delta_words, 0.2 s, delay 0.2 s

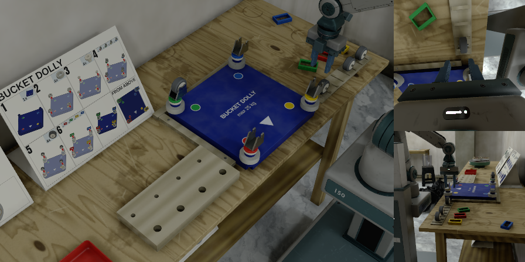R 398 1077 1323, 0 100 -1, 74 0 -68, 40. Base. Camera 1200, 1 72 69, 100 -1 0

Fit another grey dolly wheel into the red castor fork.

R right 25 down 41 away 5 tipaway 0 B500500500
